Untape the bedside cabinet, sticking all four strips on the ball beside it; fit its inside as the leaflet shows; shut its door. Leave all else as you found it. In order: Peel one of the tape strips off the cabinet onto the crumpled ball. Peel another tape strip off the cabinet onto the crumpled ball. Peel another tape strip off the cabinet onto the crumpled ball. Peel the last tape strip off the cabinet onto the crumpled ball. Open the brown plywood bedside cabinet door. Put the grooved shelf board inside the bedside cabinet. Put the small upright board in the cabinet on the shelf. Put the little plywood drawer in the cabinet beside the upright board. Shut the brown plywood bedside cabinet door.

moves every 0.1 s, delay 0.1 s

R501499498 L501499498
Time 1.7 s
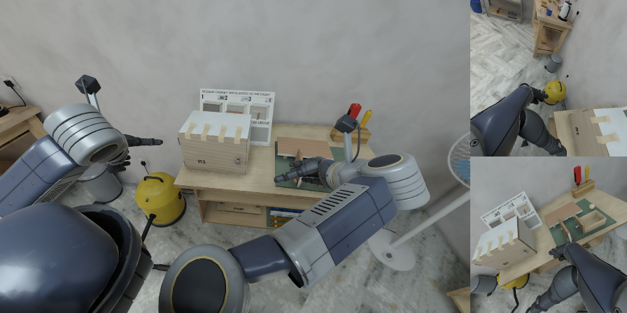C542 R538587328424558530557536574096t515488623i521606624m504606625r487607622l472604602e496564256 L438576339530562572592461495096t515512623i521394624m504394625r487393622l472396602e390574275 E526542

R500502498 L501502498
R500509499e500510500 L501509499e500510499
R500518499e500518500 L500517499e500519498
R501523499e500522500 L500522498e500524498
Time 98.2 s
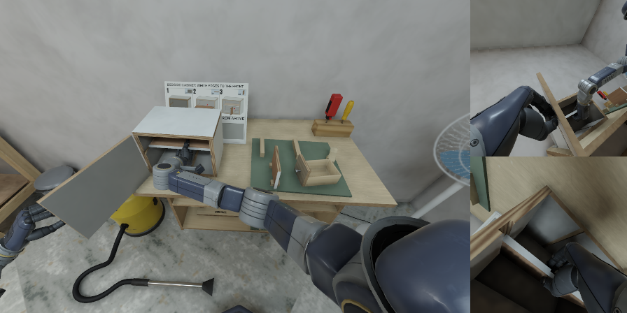C543 R453618392500476597504597524005t515535624i520553625m504557624r487556621l473559608e519602308 L381619314567529569480596479008t520465623i520445625m504441627r488450622l472448609e382588230 E480543

hold
R501499500t500511497i500496499m500495499
R501499498t500499500i500499500m500499500r500499500
Rt500499500i500501500m500501500r500502500l500502500
Rt500498500i500503500m500503500r500503500l500503500
Rt500497500i500504500m500504500r500505500l500505500
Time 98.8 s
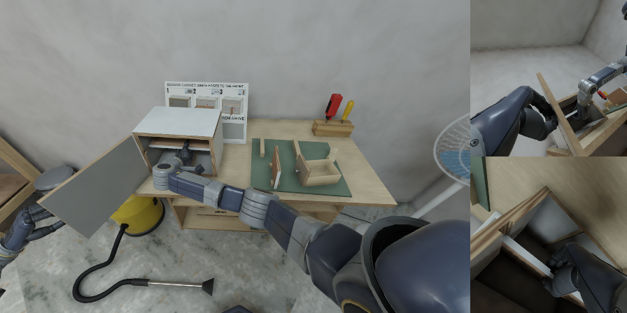C543 R453618392500476597504597524009t515533624i521554625m504558625r487557621l473559608e519602308 L381619314567529569480596479008t520465623i520445625m504441627r488450622l472448609e382588230 E480543

R501499497t500493500i500512500m500508500r500509500l500508500
R500499486t500494500i500513500m500509500r500508500l500508501
R499500474 Lt491490497
R499500468497501500500i500503500m500502500r501503500
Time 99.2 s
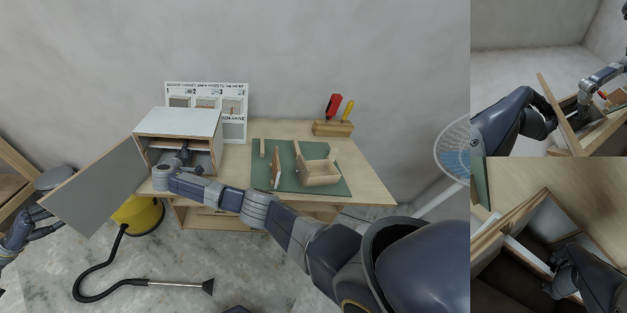C543 R453618388500475597504597525025t515527624i521567625m504567625r487566621l473568609e520605307 L381619314567529569480596479008t520465623i520445625m504441627r488450622l472448609e382588230 E480543

R499499468494502501500
R498497470490503502500
R498496470486504503500
R500494470485505505500
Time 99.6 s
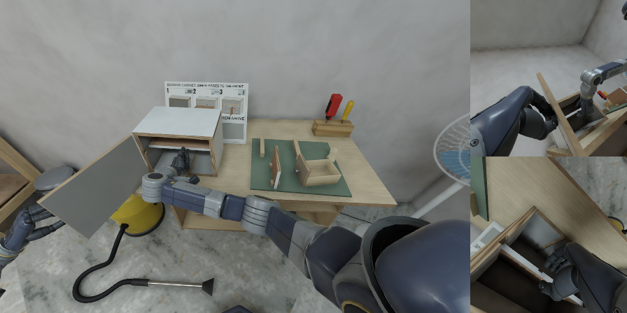C543 R452618376502484599503599516027t515526624i521568625m504568625r488568621l473569609e520606305 L381619314567529569480596479008t519465624i520445625m504441627r488450622l472448609e382588230 E480543

R502493470486505507500
R509492469490506512500
R515490467494507516500
R522486466499508522500
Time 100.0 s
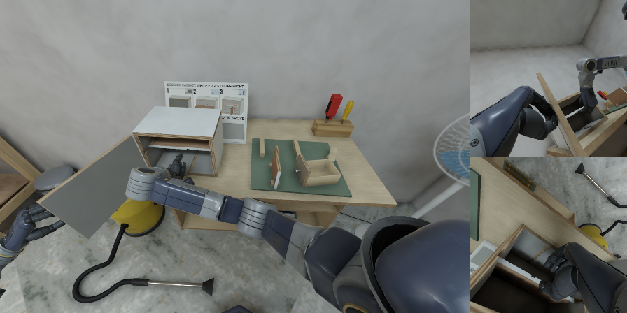C543 R454615361511506599488599495027t515526624i521568625m504568625r488568621l473569609e520610302 L381619314567529569480596479008t519465624i520445625m504440627r488450622l472448609e382588230 E480543

R527484466502509526500
R528484467503509526500
R526485470504509523500
R518490480503506516500
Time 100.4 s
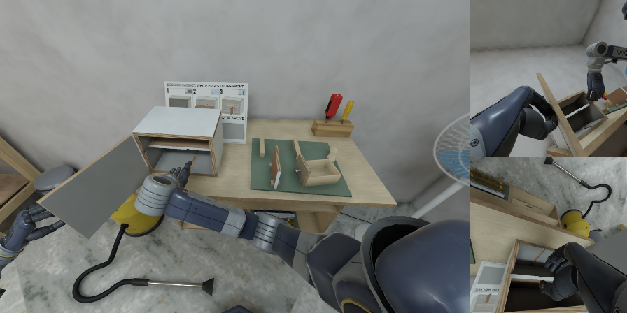C543 R465609347519510598454589500027t515526624i521568625m504568625r488568621l473569609e529620294 L381619314567529569480596479008t519465624i520445625m504441627r488450622l472448609e382588230 E480543

R508495490502503508500
R503498497
hold
hold
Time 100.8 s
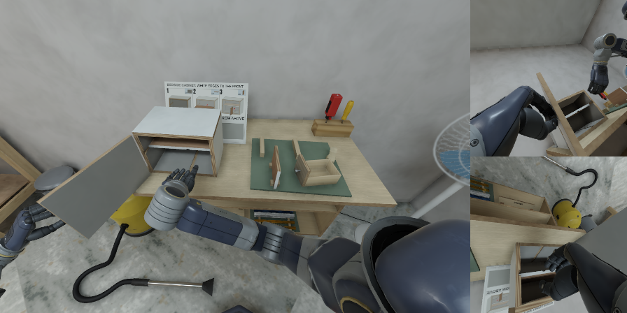C543 R468607343522510597444583505026t515526624i521568625m504568625r488568621l473569609e530621293 L381619314567529569480596479008t519465624i520445625m504441627r488450622l472448609e382588230 E480543

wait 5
Rt500499500i500502500
Rt500491502i501511503m500506502r500495498l500499499
Rt500478502i502523503m501519503r501479485l503487495
Rt500469500i503532499m502529502r502473467l506474480
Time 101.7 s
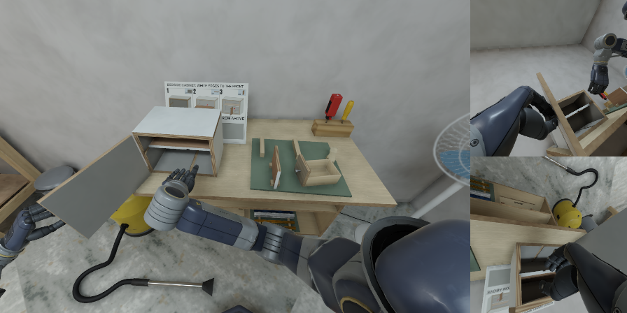C543 R468607343523510597444583505030t515524625i521571626m504568625r488567621l473569609e530621293 L381619314567529569480596479008t519465624i520445625m504441627r488450622l472448609e382588230 E480543

Rt500470497i502524497m502529499r502478453l506472463
Ri501516496m502522497r501491464l502482460
Rl501495471
R502500500r500500495l501501486
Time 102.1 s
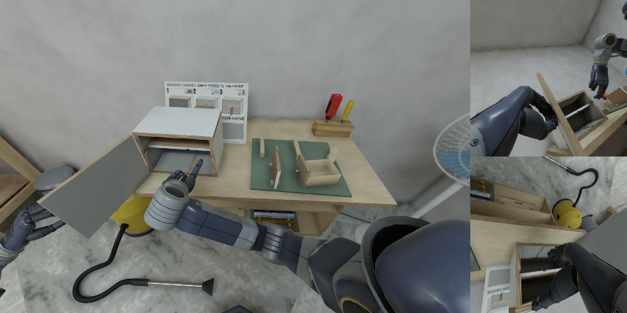C543 R468607343523510597444583505096t515491624i523602625m506601627r490539575l478538574e530621293 L381619314567529569480596479008t519465624i520445625m504441627r488450622l472448609e382588230 E480543

Rr500500498
Rr500500498
Rr500500498l500500499
Rr500500498
hold
R502499500499500501500t500507501i500496501m500497500r500501498
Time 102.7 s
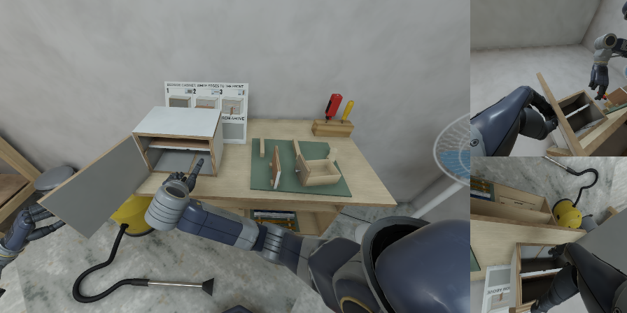C543 R469607343523510597444583505096t515488623i523606624m507606625r490539568l478539560e530621292 L381619314567529569480596479008t519465624i520445625m504441627r488450622l472448609e382588230 E480543

R514498503497502506500t500515501i500486501m500489500
R529497507494504511500t500516501i500485501m500488500
R538497510492505515500t500513500i500488500m500488500
R540496511491506516500t500513500i500489500m500488500
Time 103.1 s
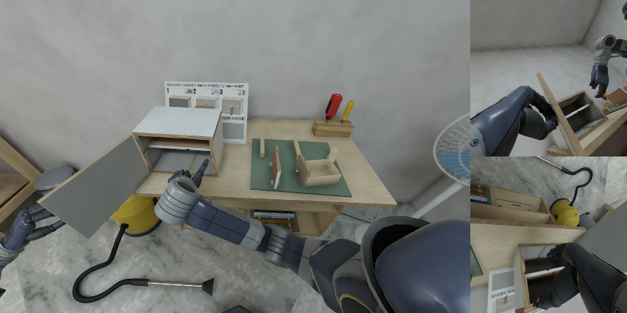C543 R477607345524518595436576502076t515503624i523591626m507596625r490540566l478539560e536624290 L381619314567529569480596479008t519465624i520445625m504440627r488450622l472448609e382588230 E480543

R539496510491506515500t500515500i500489500m500488500
R539497510491506515500t500516500i500489500m500488500
R539497511492506515500t500512500i500488500m500488500
R539496511492505515500i500489500m500488500
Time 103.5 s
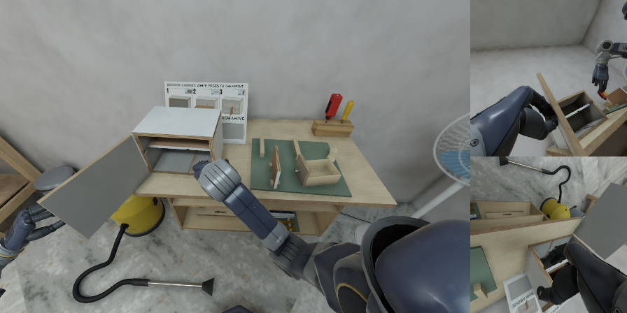C543 R491606349526535590421562499050t515517624i523580626m507583625r490540566l478539560e541627287 L381619314567529569480596479008t519465624i520445625m504441627r488450622l472448609e382588230 E480543

R540497511491505516500t500501500i500495500m500490500
R540497511491506516500t500501500i500496500m500495500
R540497511491506515500m500499500
R540497511492506515500t501508499i500494499m500498499r500500498l501500498
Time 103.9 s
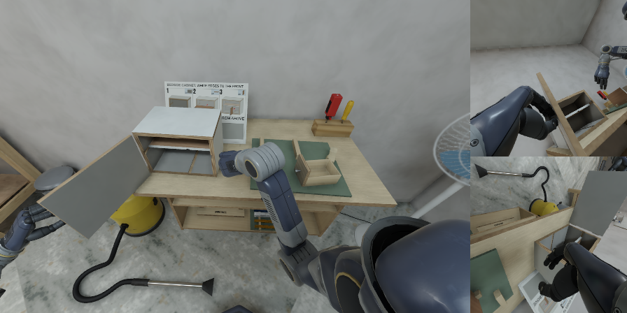C543 R510605354522554581408538499032t515523624i523570626m507570625r490540566l478539560e548628284 L380619314567529569480596479008t519465624i520445625m504441627r488450622l472448609e381588230 E480543

R540497511492506515500t500501500i500499500m500499500r500500499l501500500
R540497511491505515500i500501500
R539498511491505515500r500500501l500500501
R538499510492505514500
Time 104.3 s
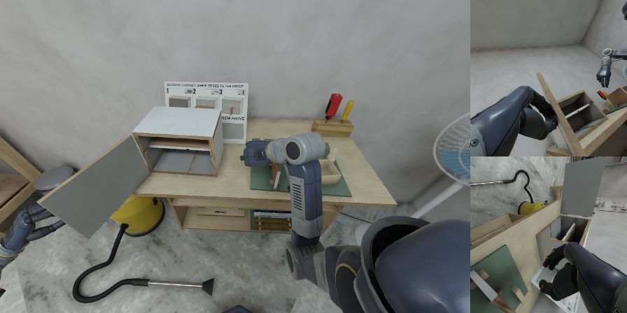C543 R527605359514568572401516503029t515525624i523569625m507570625r490540566l479539559e552627287 L380619314567529569480596479008t519465624i520445625m504441627r488450622l472448609e381588230 E480543

R535502510494505512500
R530507510495504509500
R524513509497502505500
R519517507
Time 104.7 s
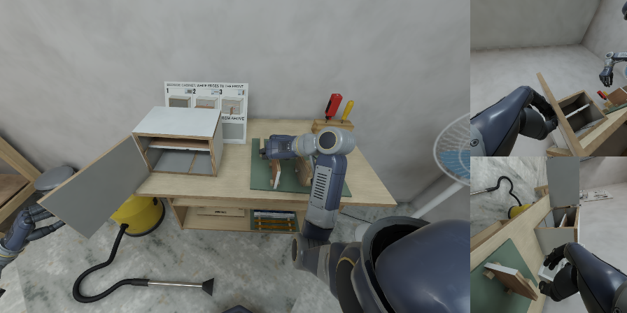C543 R540607363506576564400500509030t515524624i523569625m507570625r490540566l479539560e555626288 L380619314567529569480596479008t519465624i520445625m504441627r488450622l472448609e381588230 E480543

R512513504
hold
hold
hold
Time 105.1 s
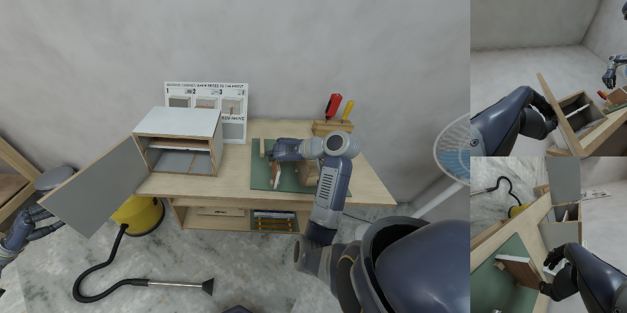C543 R544611365506576564400500509030t515524624i523569625m507570625r490540566l479539560e555627286 L380619314567529568480596479007t519465624i520445625m504441627r488450622l472448609e381588230 E480543

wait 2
R500500500
hold
Lt493489496i501506498
R500499499
hold
R500500499
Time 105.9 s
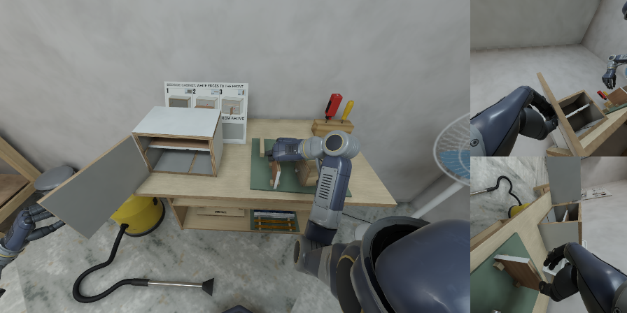C543 R544611365506576564400500509030t515524624i523569625m507570625r490540566l479539560e555627286 L380619314567529569480596479007t519465624i521445625m504441627r488450622l472448609e381588230 E480543

R500508502
R500517506 Lt497489496
R501520508
R501519507
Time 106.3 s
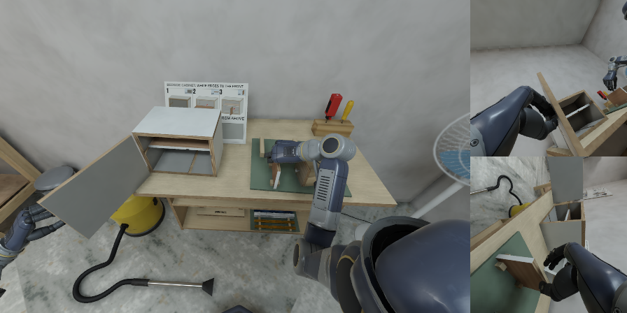C543 R544616367506577564400500509030t515524624i523569625m507570625r490540566l479539560e555628284 L380619314567529569480596479008t520465624i521445625m504441627r488450622l472448609e381588230 E480543

R501518507
R501518507
R501512505
hold
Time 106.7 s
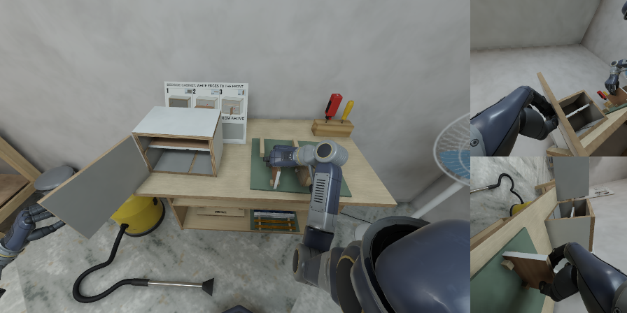C543 R544624370506577564400500509030t515524624i523569625m507570625r490540566l479539560e554629281 L380619314567529569480596479007t521465624i521445625m504441627r488450622l472448609e381588230 E480543

hold
Rt500503500i500497500m500498500
R501500499t500505500i500495500m500495500
Rt500505500i500495500
Rt500505500i500495500m500495500
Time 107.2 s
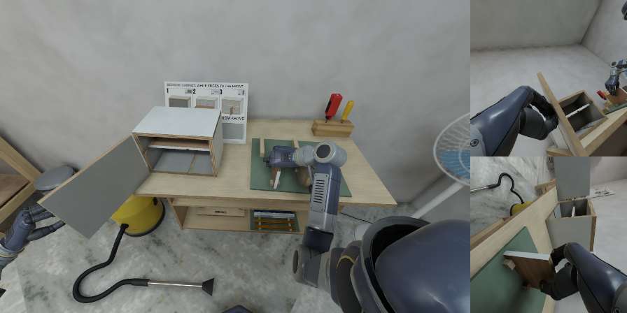C543 R544624370506576564400500509022t515528624i523565626m507566625r490540566l479539560e554630281 L380619314567529569480596479006t521464623i521445625m504441627r488450622l472448609e381588230 E480543

Rt500504500i500495500m500495500
Rt500504500i500495500m500495500
Rt500504500i500494500m500495500 Lt495491497i499507497
Rt500504500i500494500m500495500
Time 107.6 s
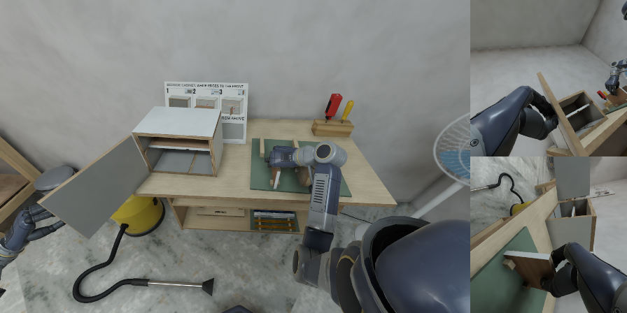C543 R544624370506576564400500509013t515532624i523560626m507561625r490540566l479539560e554630281 L380619314567529569480596479006t521464623i521445625m504441627r488450622l472448609e381588230 E480543

Rt500504500i500494500m500495500
Rt500500499i500499500m500495500
Rt500507498i499496499m500498499
Rt501514495i499494497m499496497r500500497l500500498
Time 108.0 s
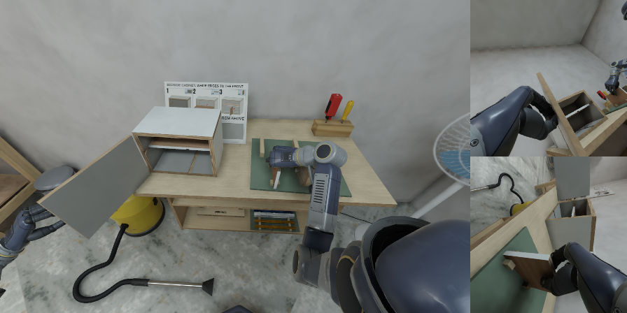C543 R544624370506576564400500509009t515532625i524557626m507556626r490540566l479539560e554630281 L381619314567529568480596479007t520464623i520445625m504441627r488450622l472448609e381588230 E480543

Rt502521493i498491496m499493496l501500497
Rt502520493i498490496m499492496r500500497
Rr500500497l501501497
Rr500500497
Rl500500498
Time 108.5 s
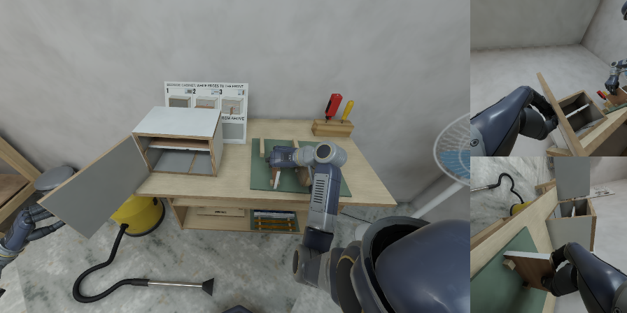C543 R544624370506576564400500509007t515535624i523557626m506557625r490540562l479540556e554630281 L380619314567529568480596479007t520464624i520445625m504441627r488450622l472448609e381588230 E480543

R500498499r500500497l500500498
R500489499
R498477499r500501497l500501498
R486477493
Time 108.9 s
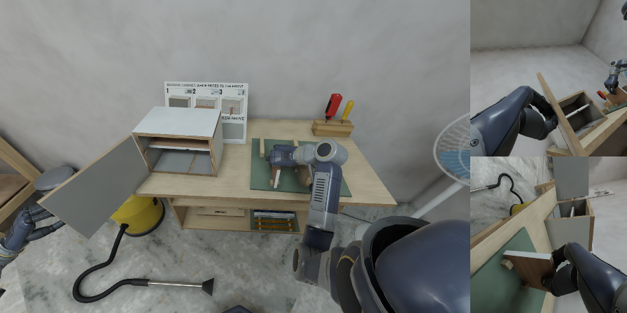C543 R544621370506576564400500509007t515535624i524556626m506557625r490540559l479540554e554629282 L380619314567529568480596479007t520464623i520445625m504441627r488450622l472448609e381588230 E480543

R471486486
R460495481r500501498l500501498
R454499479
R451500478500500501500
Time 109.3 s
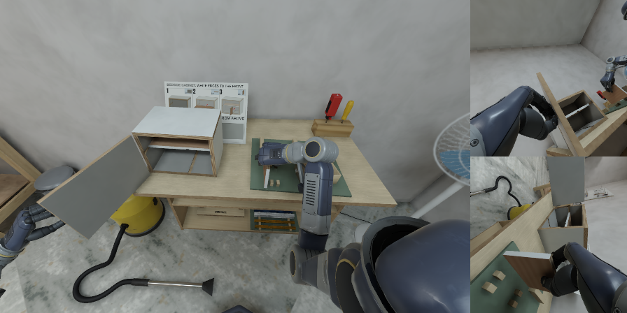C543 R530616364506577564400500509007t515535624i523556626m506557625r490541557l478541552e552629281 L380619314567529568480596479007t520464624i520445625m504441627r488450622l472448609e381588230 E480543

R451500477r500502499
R451500477 Lt495491497i500507498
R451500478
R451500479
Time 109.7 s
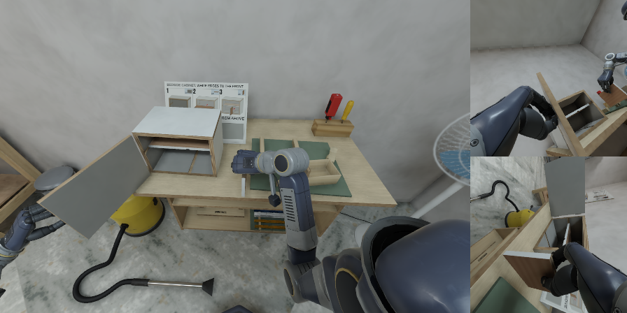C543 R506617353506577564400500509007t515535624i524556626m506557625r490543556l478542551e547632274 L381619314567529568480596479006t520464624i520445625m504441627r488450622l472448609e381588230 E480543

R451501480500499501500
R450500483499498501500
R449499487499498500500
R450500492
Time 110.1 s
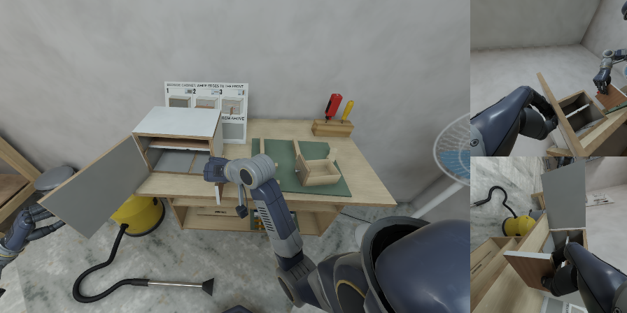C543 R483617346505577563400500507007t515535624i524556626m506557625r490543556l478542551e542631277 L381619314567529568480596479006t520464624i521445625m504441627r488450622l472448609e381588231 E480543

R452502497500499501500
R455503501
R457504505501501500500
R459504507
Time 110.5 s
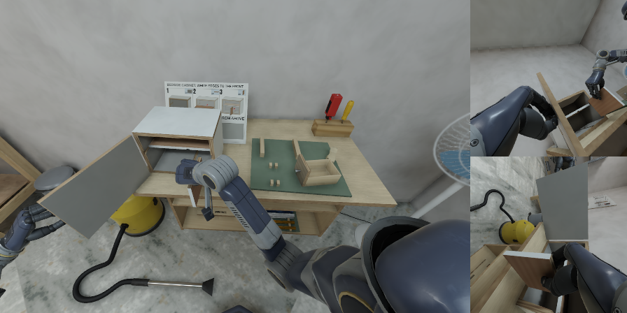C543 R463618346505577563400500508007t515535624i524556626m506557625r490543556l478542551e535627283 L381619314567529568480596479007t520464624i521445625m504441627r488450622l472448609e381588230 E480543

R462505507501501500500
R474503505
R488501502
R498500501
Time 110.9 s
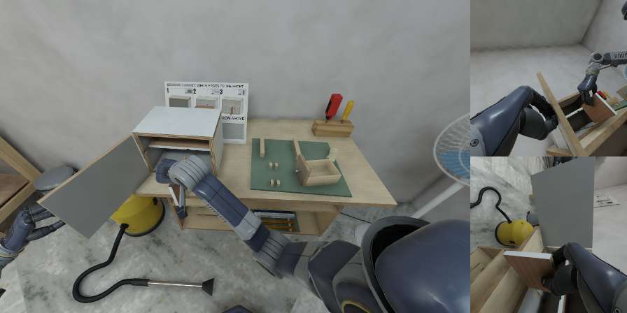C543 R451620348506577564400500509007t515535624i524556626m506557625r490543556l478542551e529624287 L381619314567529568480596479007t520464624i521445625m504441627r488450622l472448609e382588230 E480543

hold
R502499500
hold
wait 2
Lt494492497m500509496
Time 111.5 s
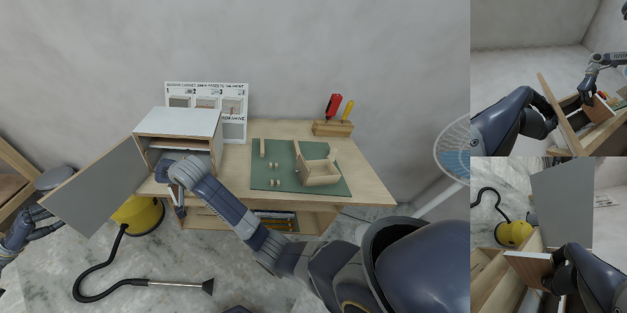C543 R451620349505577564400500509007t515535624i524556626m506557625r490543556l478542551e529624287 L381619314567529568480596479007t520465624i520445625m504441627r488450622l472448609e382588230 E480543

R502499500
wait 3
R499499507499501497500
R497500516498501494500
R497500519497500494500
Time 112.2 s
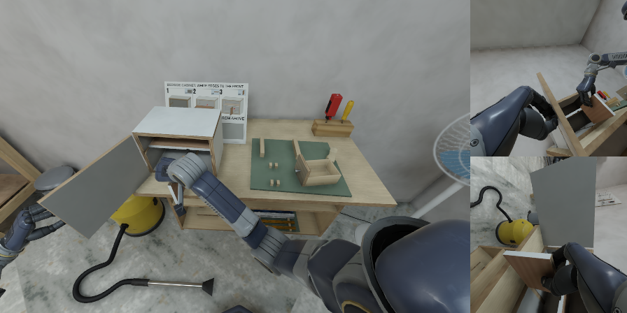C543 R450620351508577563400503509007t515535624i524556626m506557625r490543556l478542551e528623289 L381619314567529568480596479007t520465624i520445625m504441627r488450622l472448609e381588230 E480543

R498501517497500494500
R499501515498500495500
R499501512499500496500
R500501507
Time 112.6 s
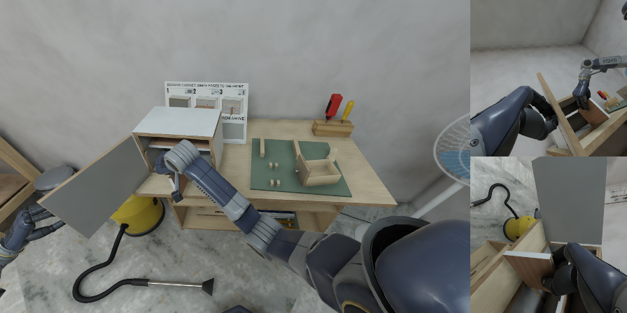C543 R449621358515579560401512509007t515535624i524556626m506557625r490543556l478542551e524617295 L381619314567529569480596479007t520465624i520445625m504441627r488450622l472448609e382588230 E480543

R500501502
R501502500
R501502499
R500502500
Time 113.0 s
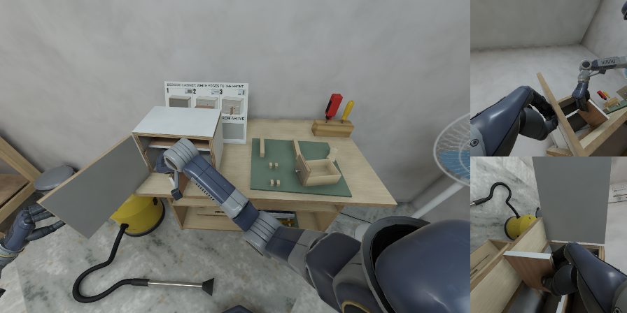C543 R449622360516579560401513509007t515535624i524556626m506557625r490543556l478542551e523616296 L381619314567529569480596479007t520465624i520445625m504441627r488450622l472448609e382588230 E480543

R499501500 Lt493491497
R499500501501500502500
R501500501501500504500
R506500501502500507500
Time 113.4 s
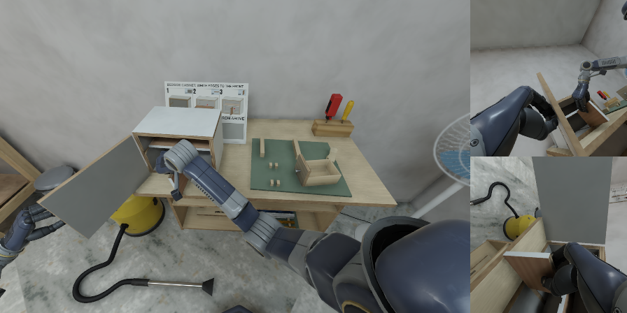C543 R448623360514578560401511509007t515535624i524557626m506557625r490543556l478542551e524617295 L381619314567529569480596479007t520465624i520445625m504441627r488450622l472448609e382588230 E480543

R510500501504499509500
R510502501504499508500t501518494i498489496
R509502502503500506500
R505501501502500503500
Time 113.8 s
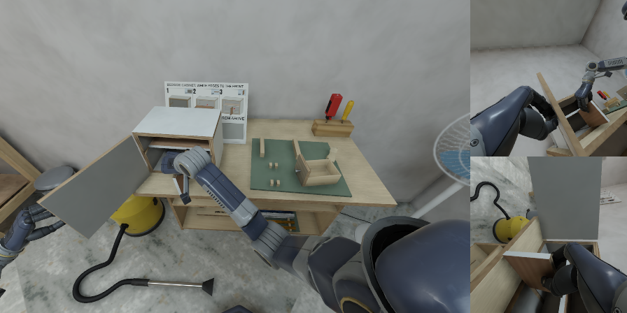C543 R451623361505576564400499509007t514535624i524556626m506557625r490543556l478542551e529622291 L381619314567529569480596479007t519465624i520445625m504441627r488450622l472448609e381588230 E480543

hold
hold
R502500503500501501500
R503500506501502502500
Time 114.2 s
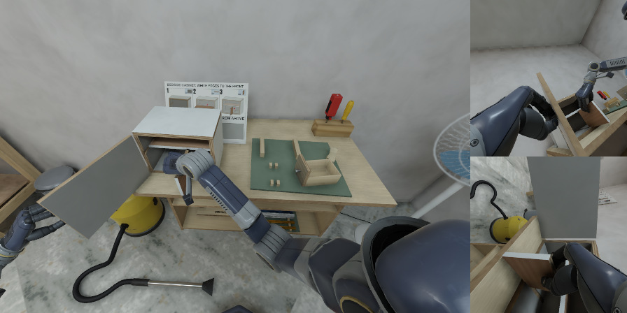C543 R452624362504576565400497509007t514535624i524556626m506557625r490543556l478542551e530623290 L381619314567529569480596479008t520465624i520445625m504441627r488450622l472448609e382588230 E480543

R503500505
R503500503500500501500
R502500502
R500500501
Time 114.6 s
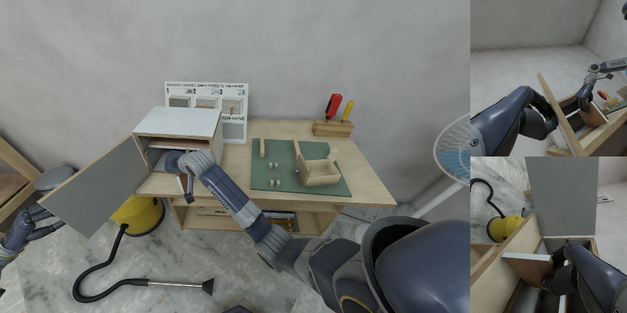C543 R452624364503576565401496510007t514535624i524556626m506557625r490543556l478542551e530623290 L381619314567529569480596479008t520465624i520445625m503441627r488450622l472448609e382588230 E480543

R500500502
R500500501
hold
R501500501t503518494i498490496m500491496
R502500502 Lt492491497
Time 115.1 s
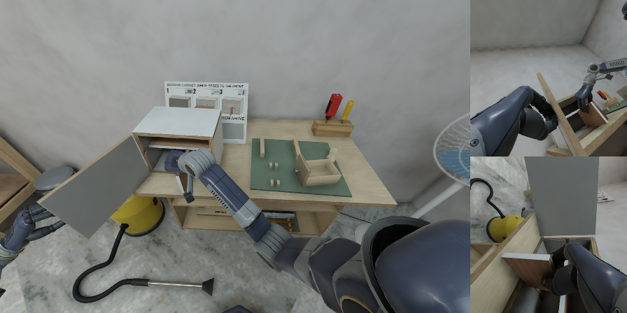C543 R452624364503576565401496510007t514535624i524556626m506557625r490543556l478542551e530622291 L381619314567529569480596479007t519465624i520445625m504441627r488450622l472448609e382588230 E480543

R502500502
hold
R501500501
hold
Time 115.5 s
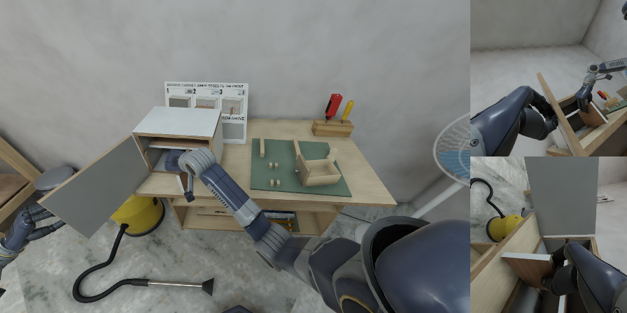C543 R452624365503576565401496510007t514535624i524556626m507557625r490543556l478542551e530622291 L381619314567529569480596479007t519465624i520445625m504441627r488450622l472448609e382588230 E480543

hold
R502501508500501500500
R502501517
R503501521499501500500
R503501521499501500500
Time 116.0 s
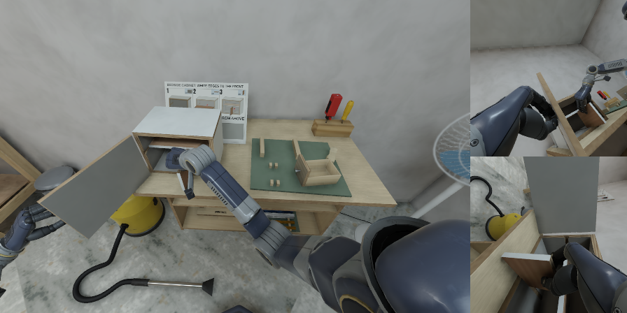C543 R452624370504576565401496511007t514535624i524556625m507557625r490543556l478542551e529620294 L381619314567529569480596479007t519465624i520445625m503441627r488450622l472448609e382588231 E480543

R503501520
R503502519500501500500t503514496i499493497m499494497
R502502512t501505499i499498499m500498499
Rt500499500i500501500m500501500
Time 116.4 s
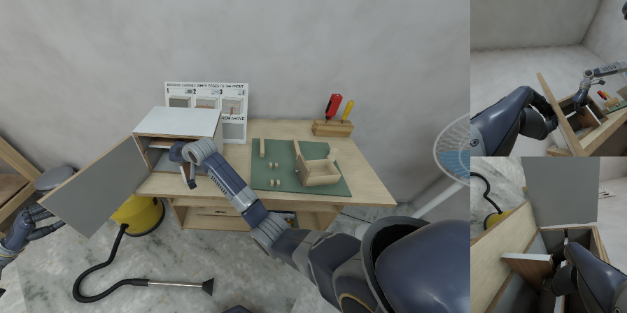C543 R453624377505576565401496512007t514534624i524556625m507557625r490543556l478542551e528618297 L381619314567529569480596479008t519465624i520445625m503441627r488450622l472448609e382588230 E480543

Rt500498500i500502500m500502500
Rt500497500i500503500m500503500
Rt500496500i500504500m500504500
Rt501492500i500511500m500510500r500498504l500499504
